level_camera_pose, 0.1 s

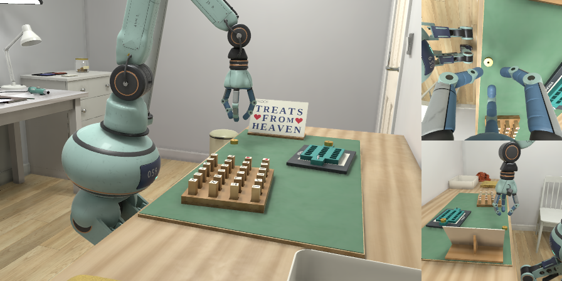R 94 242 1301, 2 100 -1, 74 -2 -67, 36, tips 0 -26 146, 22 13 147, -23 13 147. Base. Camera 345, 1 24 97, 100 -3 0
R523561575502600499574498433036t500500500i500500500m500500500 B500500500

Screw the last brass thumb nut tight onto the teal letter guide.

R521566576501600500580499439036
